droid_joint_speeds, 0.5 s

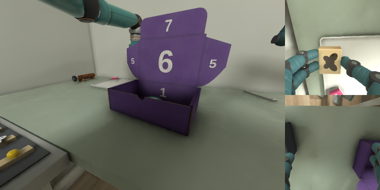R joints 126 56 -76 118 111 -79 -25, 386 -18 974, -4 17 -98, -41 90 17, 126, tips 0 -75 145, 12 74 147, -12 73 147. L joints 95 73 -61 38 88 -93 2, 592 564 887, 0 0 -100, -97 -26 0, 33, tips 0 21 145, 12 -30 147, -12 -29 147. Torso joints 396. Base. Head 46 20. Camera 162 67 962, 65 67 -34, 72 -70 0

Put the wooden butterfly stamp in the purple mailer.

[0.00, 0.00, 0.00, 0.00, 0.00, 0.00, 0.00, 0.00, 0.000, 0.000, 0.000, 0.000, 0.000, 0.000, 0.000, 0.000, 0.000, 0.33, 0.26, -0.04, 0.54, 0.09, -0.37, 0.39, 0.85, 0.000, 0.000, 0.000, 0.000, 0.000, 0.000, 0.000, 0.000, 0.000, -0.001, 0.000, 0.000, 0.000, 0.00, 0.00]
